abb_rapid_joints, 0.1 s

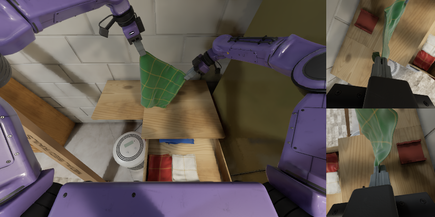R joints 129 20 26 69 23 -71 -72, 630 -136 1134, 7 59 -81, 100 0 8, 2. L joints 141 14 44 65 -2 -89 -18, 605 92 1288, 20 -24 -95, -95 -30 -12, 2. Torso joints 825. Base. Head 0 54. Camera 123 0 1531, 58 0 -81, 0 -100 0
T_ROB_R: MoveAbsJ [129.3,20.0,26.2,69.0,23.5,-70.6,-72.4], vmax, fine, tool0;
T_ROB_R: g_MoveTo 1.8;
T_ROB_L: MoveAbsJ [141.0,14.1,44.2,64.5,-2.5,-89.0,-17.6], vmax, fine, tool0;
T_ROB_L: g_MoveTo 1.7;
Set_torso [824.9];
Set_base [0.0,0.0,0.0];
Set_head [-0.1,54.4];

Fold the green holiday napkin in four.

T_ROB_R: MoveAbsJ [134.9,16.4,21.6,69.8,20.4,-71.6,-68.9], vmax, fine, tool0;
T_ROB_R: g_MoveTo 0.0;
T_ROB_L: MoveAbsJ [138.7,17.8,46.6,66.0,-4.1,-85.2,-26.2], vmax, fine, tool0;
T_ROB_L: g_MoveTo 0.2;
Set_base [0.0,-0.3,0.0];
Set_head [-0.1,54.2];
